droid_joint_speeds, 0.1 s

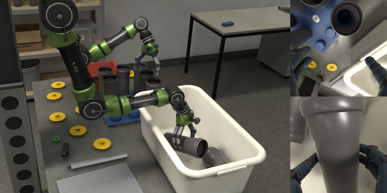R joints 3 8 87 -3 -63 148, 562 -310 143, -9 -39 -92, -91 -33 23, 68, tips 0 -43 145, 12 42 146, -12 42 147. L joints -3 15 106 33 -97 144, 542 126 300, -13 -6 -99, 59 -81 -3, 106, tips 0 62 145, 12 -61 147, -12 -61 147. Torso joints 715. Base. Camera -37 -1298 1038, 32 80 -50, 93 -35 4

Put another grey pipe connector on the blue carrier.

[-0.27, -0.26, 0.41, 0.03, 0.23, -0.39, 0.58, 0.000, 0.000, 0.000, 0.000, 0.000, 0.000, 0.000, 0.000, 0.000, -0.27, 0.58, -0.68, 0.01, 0.03, 0.08, 0.16, 0.000, 0.000, 0.000, 0.000, 0.000, 0.000, 0.000, 0.000, 0.000, 0.000, 0.000, 0.000, 0.00]
